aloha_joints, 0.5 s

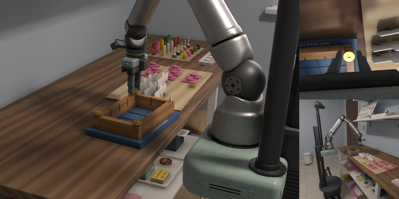R joints 17 32 -16 109 13 40 -37, 463 -243 83, 0 0 -100, -7 -100 0, 36. Torso joints 503. Base. Camera -169 1185 639, 35 -87 -36, -92 -38 4
[0.297, 0.561, -0.282, 1.907, 0.230, 0.706, -0.640, 0.33, 0.503, 0.000, 0.000, 0.000]

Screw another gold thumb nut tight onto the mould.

[0.529, 0.542, 0.009, 1.911, -0.007, 0.687, -1.559, 0.33, 0.503, 0.000, 0.000, 0.000]
